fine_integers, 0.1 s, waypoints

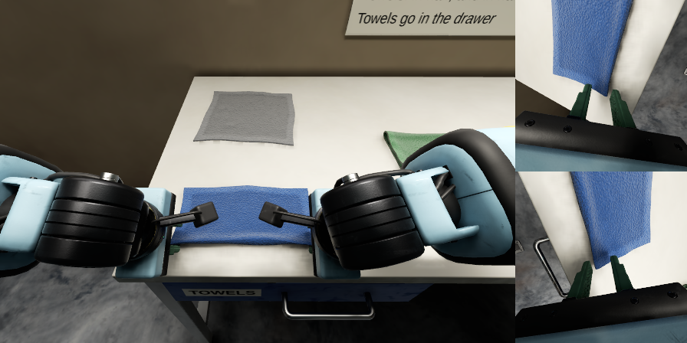R 432 -99 839, 43 0 -90, 90 0 43, 31. L 434 145 840, 44 -1 -90, -90 1 -44, 32. Base. Head 0 46. Camera 223 0 1218, 70 0 -72, 0 -100 0
43230,-9916,83855,19753,19808,4464,3110,43414,14522,83990,-19575,19872,-4608,3165,0,0,0,1,8012

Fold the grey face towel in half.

42970,-9927,84849,19713,19736,4606,3327,43121,14552,84891,-19464,19743,-4747,3362,19,-62,3,0,7973
